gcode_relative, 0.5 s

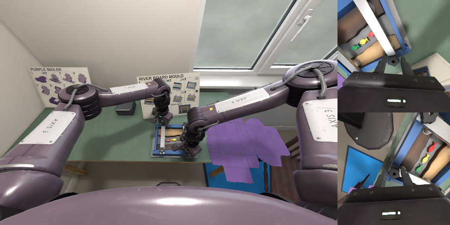R 344 -104 82, 0 0 -100, 85 52 0, 40. L 517 36 82, 0 1 -100, 55 84 1, 40. Base. Head 0 52. Camera 132 0 696, 61 0 -79, 0 -100 0

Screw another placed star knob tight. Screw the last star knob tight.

T1 G91 G1 X-0.5 Y0.1 Z0.3 A0.0 B0.1 C-5.4 S17.8
T2 G91 G1 X0.1 Y-0.1 Z-0.4 A0.0 B0.1 C-5.6 S17.6
